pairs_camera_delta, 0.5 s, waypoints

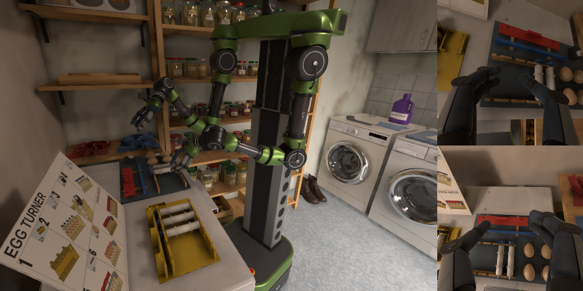R -369 -92 956, -61 79 -8, -53 -33 78, 65, tips 0 -42 145, 12 40 147, -12 40 147. L -194 87 919, -70 70 14, -40 -56 73, 31, tips 0 25 145, 12 -23 147, -12 -24 147. Base. Camera 1388, 2 -93 -37

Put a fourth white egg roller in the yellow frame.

R: position x=+0 y=+0 z=+0 grip=+1 thumb thumb_x=+0 thumb_y=-1 thumb_z=+0 index index_x=+0 index_y=+0 index_z=+0 middle middle_x=+0 middle_y=+0 middle_z=+0 | L: position x=-39 y=-23 z=+89 rotation rx=+0.4 ry=+0.8 rz=-0.2 grip=-1 thumb thumb_x=+0 thumb_y=+0 thumb_z=+0 index index_x=+0 index_y=+1 index_z=+0 middle middle_x=+0 middle_y=+0 middle_z=+0 | base forward=+0 left=+0 turn_left=+0.0
